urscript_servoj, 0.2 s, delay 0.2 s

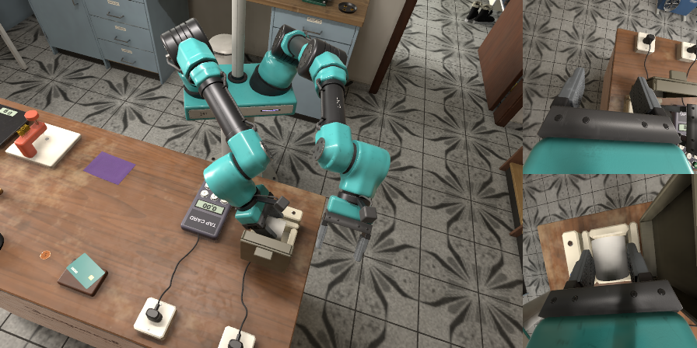R joints -15 56 56 14 49 -58, 827 -13 122, 29 57 -77, 89 -45 0, 51. L joints -13 62 33 -4 41 -20, 949 102 216, 69 -35 -63, -45 -89 0, 73. Camera 1217 -156 867, -59 15 -80, 15 99 7
servoj([-0.2699, 0.9697, 0.9731, 0.2516, 0.8504, -1.0161]) # right
rq_move(118) # right
servoj([-0.2327, 1.0784, 0.5810, -0.0783, 0.7126, -0.3461]) # left
rq_move(57) # left

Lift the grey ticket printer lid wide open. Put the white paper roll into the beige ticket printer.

servoj([-0.2693, 0.9739, 0.9791, 0.2558, 0.8393, -1.0205]) # right
rq_move(144) # right
servoj([-0.2330, 1.0791, 0.5808, -0.0800, 0.7125, -0.3441]) # left
